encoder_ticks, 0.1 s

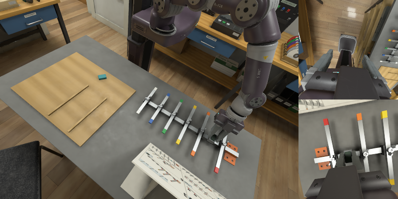R joints 18 60 9 79 -41 31 105, 516 -414 50, 2 -36 -93, -100 -5 -1, 25. L joints -29 13 -5 118 0 55 30, 350 26 321, 0 0 -100, 0 -100 0, 94. Torso joints 800. Base. Camera 323 -799 593, -20 54 -81, 82 55 16
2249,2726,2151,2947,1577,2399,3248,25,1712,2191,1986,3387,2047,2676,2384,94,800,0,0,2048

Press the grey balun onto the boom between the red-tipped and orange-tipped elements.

2250,2740,2151,2935,1577,2399,3247,0,1712,2194,1985,3383,2047,2678,2384,94,799,0,0,2048
